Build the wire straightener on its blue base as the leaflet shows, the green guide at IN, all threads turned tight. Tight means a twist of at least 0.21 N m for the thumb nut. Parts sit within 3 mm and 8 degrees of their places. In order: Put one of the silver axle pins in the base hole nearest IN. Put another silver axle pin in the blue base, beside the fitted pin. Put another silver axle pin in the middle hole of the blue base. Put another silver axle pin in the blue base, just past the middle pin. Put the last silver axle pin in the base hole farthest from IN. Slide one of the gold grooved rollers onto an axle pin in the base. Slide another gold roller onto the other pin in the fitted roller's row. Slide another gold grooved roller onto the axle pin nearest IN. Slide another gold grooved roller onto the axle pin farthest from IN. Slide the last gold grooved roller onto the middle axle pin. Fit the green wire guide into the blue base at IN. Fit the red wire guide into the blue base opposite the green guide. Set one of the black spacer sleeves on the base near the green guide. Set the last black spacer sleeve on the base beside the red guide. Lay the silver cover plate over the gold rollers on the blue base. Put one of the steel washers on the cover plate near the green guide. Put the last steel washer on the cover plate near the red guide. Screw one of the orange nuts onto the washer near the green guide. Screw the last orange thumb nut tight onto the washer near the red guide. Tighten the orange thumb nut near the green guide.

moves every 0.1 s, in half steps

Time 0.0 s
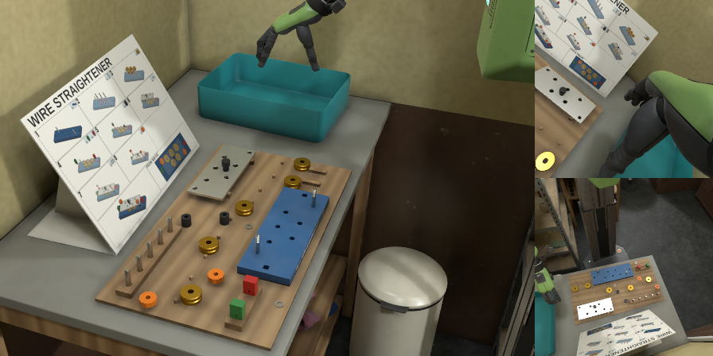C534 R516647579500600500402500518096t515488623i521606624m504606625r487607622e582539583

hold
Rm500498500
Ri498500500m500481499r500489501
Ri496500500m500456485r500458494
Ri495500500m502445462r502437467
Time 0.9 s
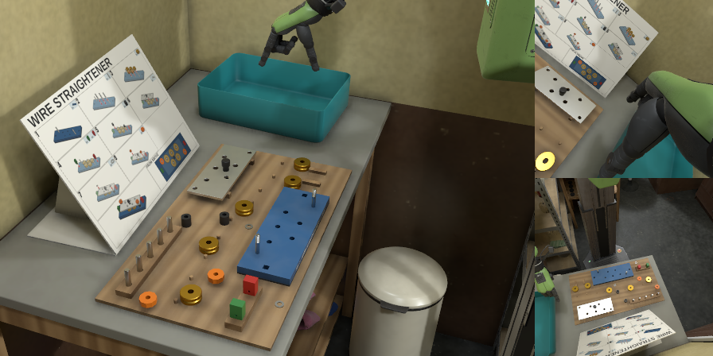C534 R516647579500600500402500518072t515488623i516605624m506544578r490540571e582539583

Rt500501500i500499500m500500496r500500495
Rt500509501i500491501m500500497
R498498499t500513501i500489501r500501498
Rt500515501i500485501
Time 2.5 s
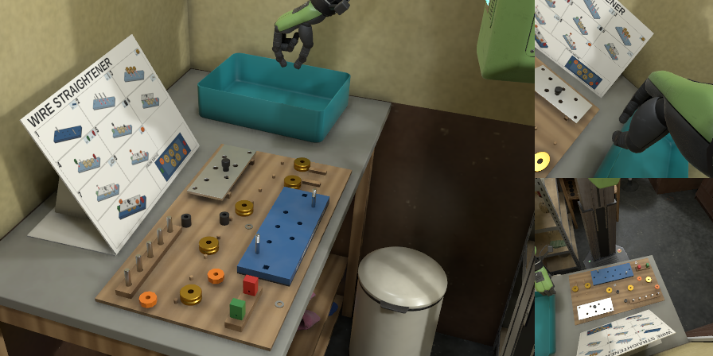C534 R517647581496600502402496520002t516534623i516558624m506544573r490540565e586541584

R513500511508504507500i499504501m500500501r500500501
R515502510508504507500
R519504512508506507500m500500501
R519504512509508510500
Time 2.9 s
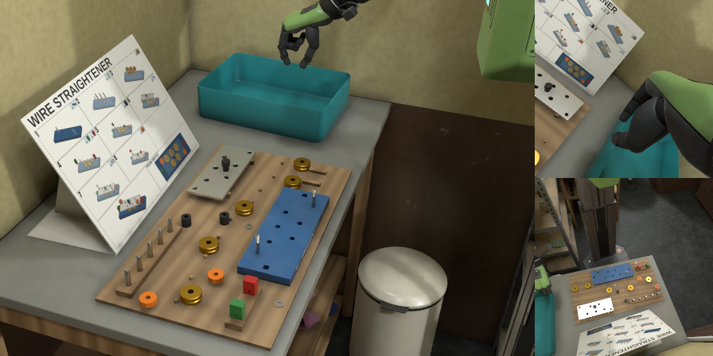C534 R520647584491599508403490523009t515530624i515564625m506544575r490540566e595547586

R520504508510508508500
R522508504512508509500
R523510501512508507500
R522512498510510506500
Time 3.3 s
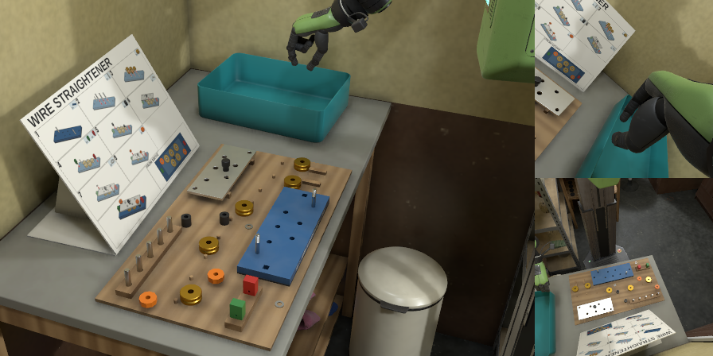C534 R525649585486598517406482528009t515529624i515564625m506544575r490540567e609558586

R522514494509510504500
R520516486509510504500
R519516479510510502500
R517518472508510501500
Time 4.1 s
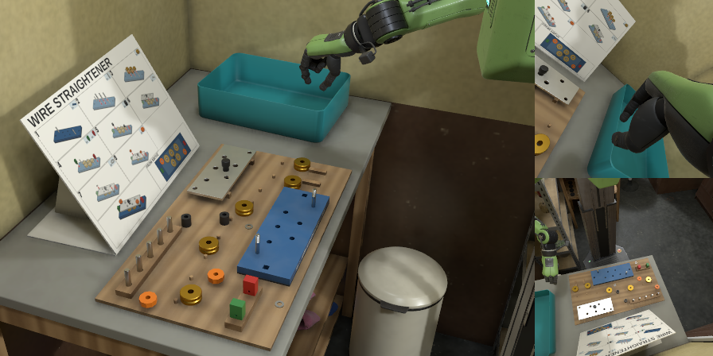C534 R531656573490596527410479539009t515529624i515564625m506544575r490540567e628595570

R500512440498504493500
R498510435497504492500
R493506431494502493500
R489504425492498493500
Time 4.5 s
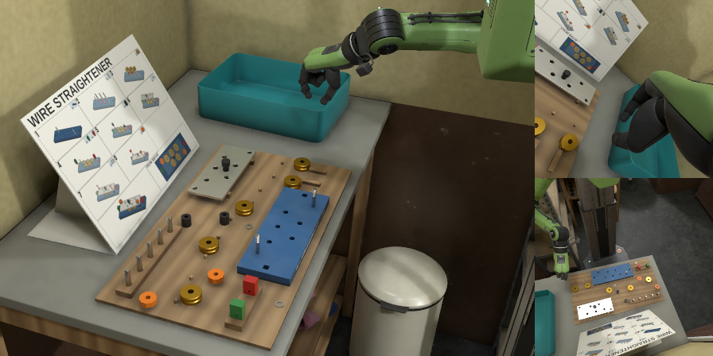C534 R530658560495597524410485541009t515529624i515564625m506544575r490540567e628614555

R488500422492496493500
R486496420490494492500
R485492419490492494500
R482488420490490494500
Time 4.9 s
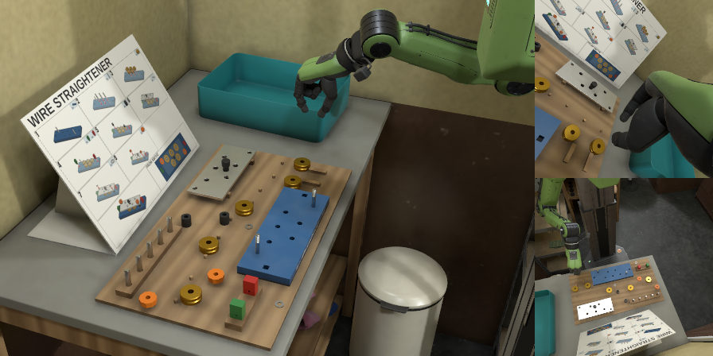C534 R527656543499598517407492537010t515529624i515564625m506544575r490540567e623628537

R481482422490488494500
R482480424489488496500
R483478429488488497500
R484478431488486497500
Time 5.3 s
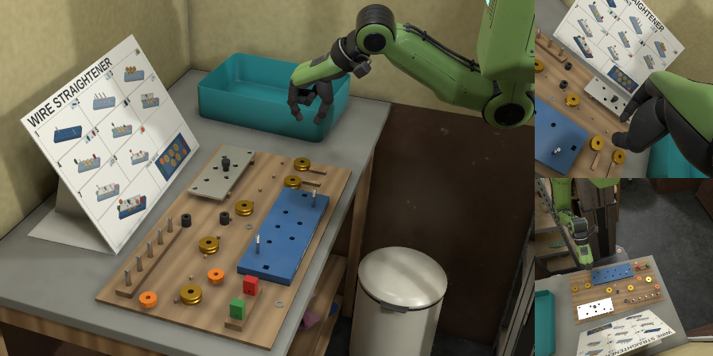C534 R524652528501600510404498529010t515529624i515564625m506544575r490540567e614636520

R484476436490486498500
R486476443490486498500
R487476450492488499500
R490478455493490502500
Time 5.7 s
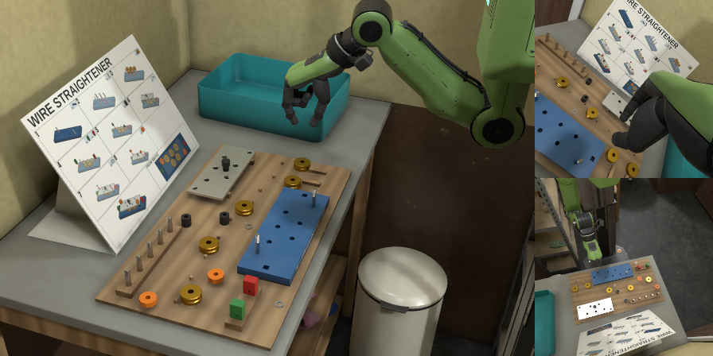C534 R521647517501600504402500520010t515529624i515564625m506544575r490540567e606639506

R493480463493490502500
R495484468496492500500
R494488476496494500500
R496492483498496499500
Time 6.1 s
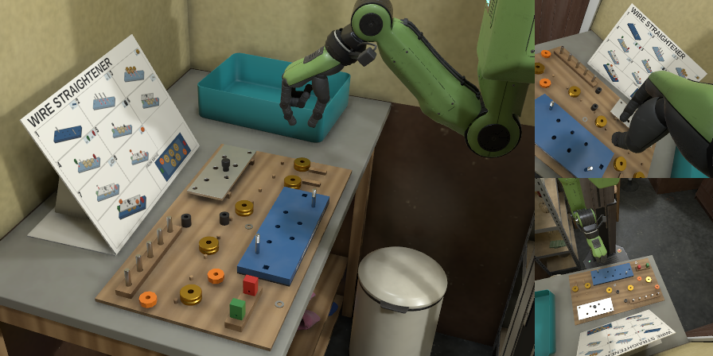C534 R520644511500600500401500515010t515529624i515564625m506544575r490540567e602639499

R497494490498498499500
hold
hold
hold
B500500496
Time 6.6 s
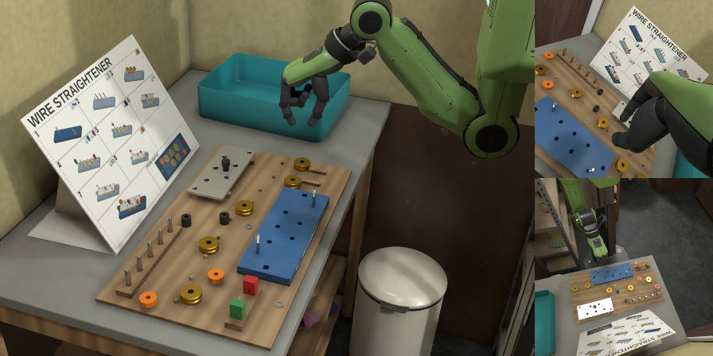C534 R520644510500600500401500514010t515529624i515564625m506544575r490540567e600639498

B500500487
B500500473
R502500501 B500500459
B500500446
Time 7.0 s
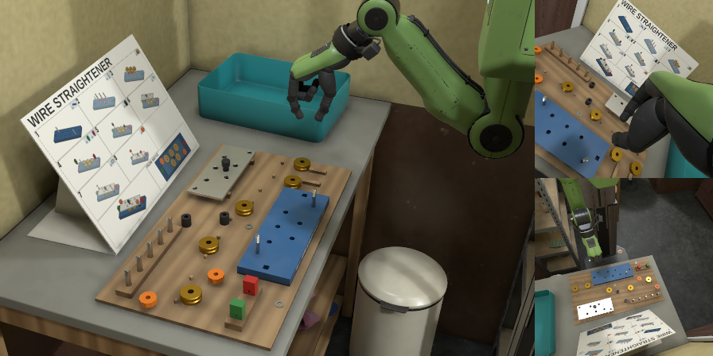C534 R525644517500600500403500523010t515529624i515564625m506544575r490540567e603639498

B500500437
B500500429
B500500424
R502500501 B500500421
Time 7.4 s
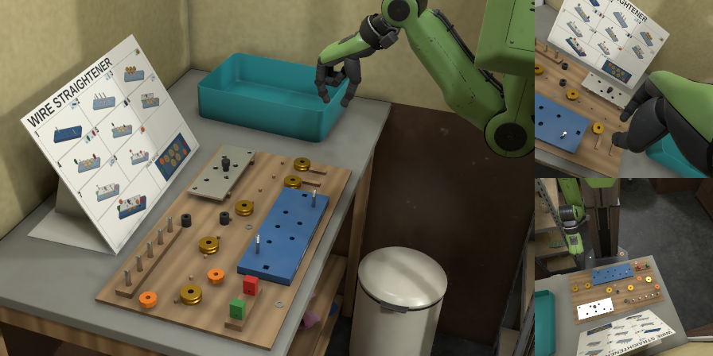C534 R539644533500600500409500542010t515529624i515564625m506544575r490540567e612639499

B500500421
B500500423
B500500428
B500500436
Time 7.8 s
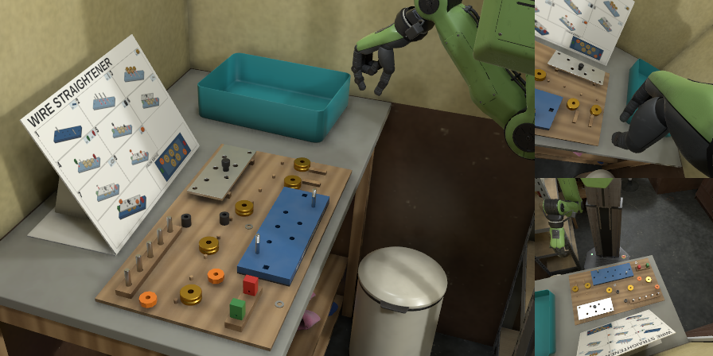C534 R558644547500600500421500561010t515529624i515564625m506544575r490540567e621639497

R498500499 B500500446
B500500458
B500500471
B500500485
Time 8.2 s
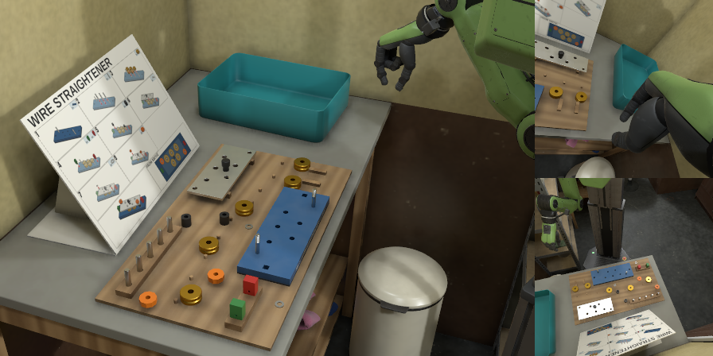C534 R568644552500600500428500569010t515529624i515564625m506544575r490540567e626639495

R498500499
hold
hold
hold
hold
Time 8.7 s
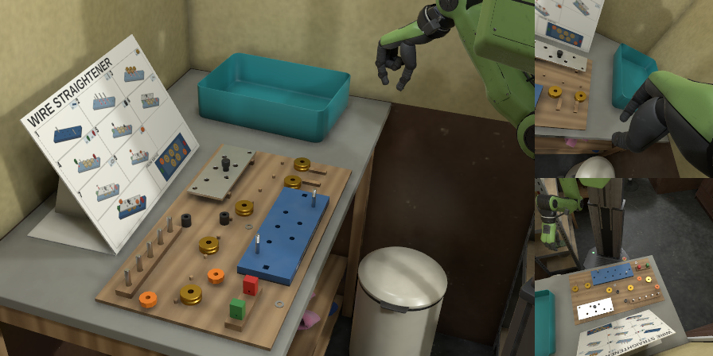C534 R568644552500600500428500570010t515529624i515564625m506544575r490540567e627639495

B495500500
B482500500
B466500501
B453500502
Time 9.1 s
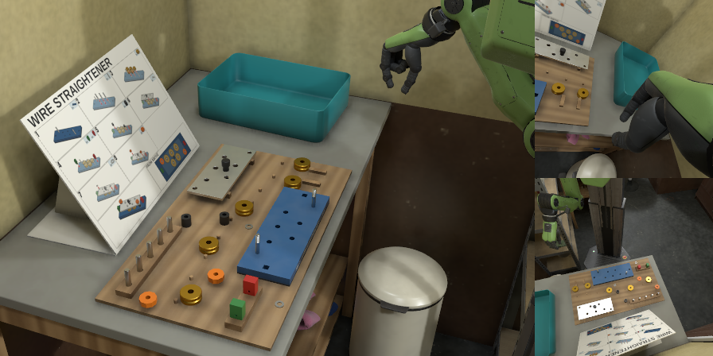C534 R572644548500600499428501569010t515529624i515564625m506544575r490540567e631639490

B447500503
B449500503
B459500502
B474500501
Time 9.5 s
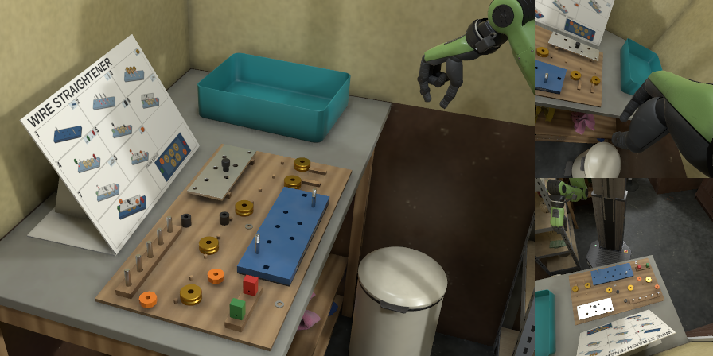C534 R587643531500600500428500569010t515529624i515564625m506544575r490540567e645639475

B490500502
B499500508
B501500517
B500500528
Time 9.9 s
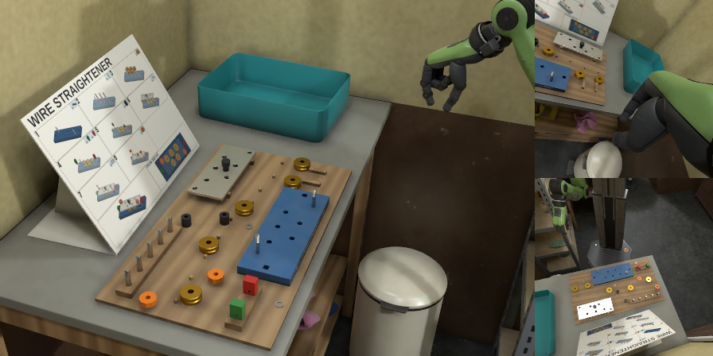C534 R585644529500600500426500567010t515529624i515564625m506544575r490540567e646639474

B500500538
R500498496 B500500548
B500500557
B500500565
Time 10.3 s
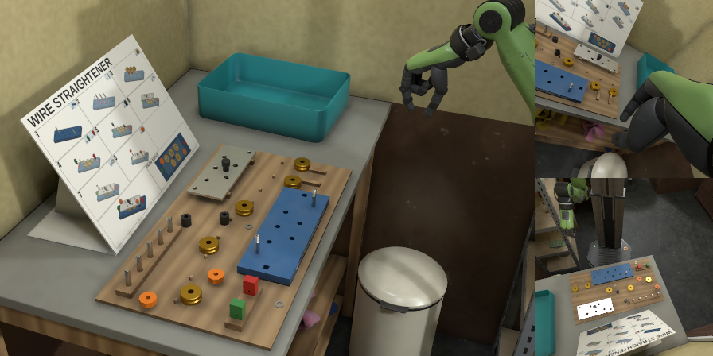C534 R574644522500600500418500557010t515529624i515564625m506544575r490540567e640639476

R497500501500500500500 B500500571
B500500576
R501500498 B500500580
B500500583
